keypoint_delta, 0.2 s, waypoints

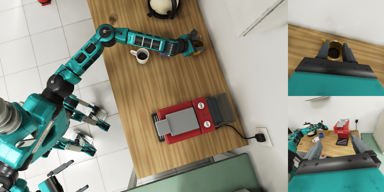R -241 804 -177, 83 11 55, 56 -5 -83, 94. L 279 1043 411, 76 59 28, 35 1 -94, 43. Camera 1127, 0 99 14, 100 0 0

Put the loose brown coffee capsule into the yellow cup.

L498488500502500494498500506
